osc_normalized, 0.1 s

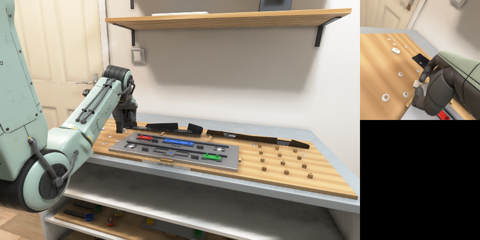R 408 399 52, 2 14 -99, 54 83 13, 7, tips 22 37 129, 24 73 131, 8 53 76, -14 51 68. Base. Camera 157 -350 312, 55 79 -27, 82 -57 3

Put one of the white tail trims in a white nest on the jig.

[-0.008, -0.145, 0.000, 0.001, -0.008, -0.108, 1.00, 0.000, 0.000, 0.000, 0.000, 0.000, 0.000, 0.000, 0.000, 0.000, 0.000, 0.000, 0.000, 0.000, 0.000, 0.000]
